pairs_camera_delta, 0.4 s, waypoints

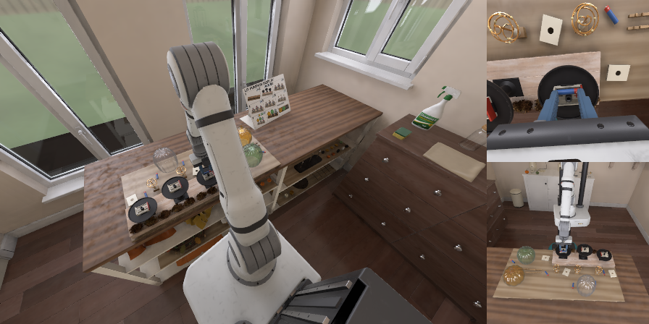R -186 40 829, 0 65 76, 85 -40 35, 32. Base. Head -40 49. Camera 791, 0 -66 -76

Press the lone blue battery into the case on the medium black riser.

position x=+0 y=+0 z=+0 grip=-12 | base forward=+0 left=+0 turn_left=+0.0
